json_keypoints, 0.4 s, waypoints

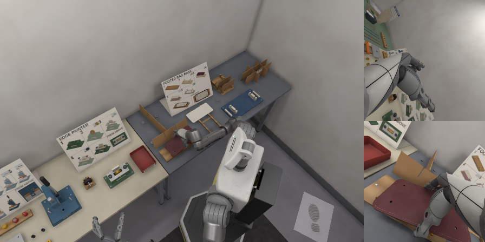R 461 -260 71, 2 5 -100, 90 -43 0, 104, tips 8 -17 129, 25 113 134, 7 114 135, -10 114 131. L 508 452 487, 56 -81 17, -82 -57 2, 104, tips 9 10 133, 25 -112 135, 7 -113 135, -11 -113 131. Base. Camera 141 593 1735, 19 -51 -84, -91 -41 4
{"right": {"points": [458.5, -266.1, 190.4, 405.2, -233.6, 70.7, 517.0, -286.6, 70.5], "thumb": [8.0, -16.8, 129.0], "index": [25.2, 113.4, 134.4], "middle": [6.9, 114.2, 134.7], "ring": [-10.4, 114.2, 130.7]}, "left": {"points": [440.4, 549.1, 466.5, 457.4, 417.1, 488.8, 559.0, 487.6, 486.1], "thumb": [8.8, 9.9, 133.1], "index": [24.9, -112.5, 134.8], "middle": [6.5, -112.5, 135.3], "ring": [-11.4, -113.1, 131.3]}, "base": [0.0, 0.0, 0.000]}

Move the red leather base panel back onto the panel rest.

{"right": {"points": [412.1, -359.0, 189.4, 360.7, -336.8, 68.9, 472.1, -361.3, 70.9], "thumb": [4.2, -6.5, 130.7], "index": [24.4, 106.7, 136.3], "middle": [6.7, 106.2, 135.2], "ring": [-10.9, 105.5, 133.2]}, "left": {"points": [439.9, 547.6, 467.3, 456.9, 415.6, 489.4, 558.4, 486.2, 486.9]}, "base": [0.3, 0.4, 0.001]}
